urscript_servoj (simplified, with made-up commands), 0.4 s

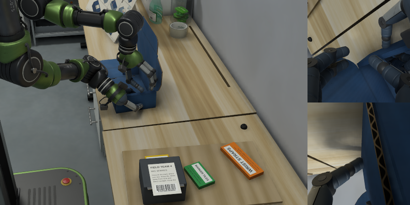R joints -50 -4 71 -61 -77 -6, 456 -31 26, 76 12 -64, -12 99 5, 4, tips 0 1 141, 12 22 146, -12 22 144. L joints -32 4 90 -1 -100 -4, 476 -31 109, 44 -32 -84, -68 49 -54, 30, tips 0 24 145, 12 -23 146, -12 -23 146. Torso joints 731. Base. Camera 222 -1193 922, 19 78 -60, 98 -21 3
right: servoj([-0.8687, -0.0775, 1.2321, -1.0606, -1.3522, -0.0997])
right: rq_move(247)
right: set_thumb([0.000, 0.001, 0.141])
right: set_index([0.012, 0.022, 0.146])
right: set_middle([-0.012, 0.022, 0.144])
left: servoj([-0.5586, 0.0654, 1.5671, -0.0102, -1.7536, -0.0729])
left: rq_move(194)
left: set_thumb([0.000, 0.024, 0.145])
left: set_index([0.012, -0.023, 0.146])
left: set_middle([-0.012, -0.023, 0.146])
set_torso([0.731])
set_base([0.000, 0.000, 0.0000])

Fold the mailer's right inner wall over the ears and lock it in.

right: servoj([-0.8669, -0.0645, 1.1991, -1.0649, -1.3418, -0.0841])
right: rq_move(255)
right: set_thumb([0.000, 0.019, 0.130])
right: set_index([0.012, 0.003, 0.139])
right: set_middle([-0.012, 0.006, 0.138])
left: servoj([-0.5412, 0.0614, 1.4884, -0.0100, -1.6733, -0.0809])
left: rq_move(193)
set_base([0.000, 0.000, 0.0003])
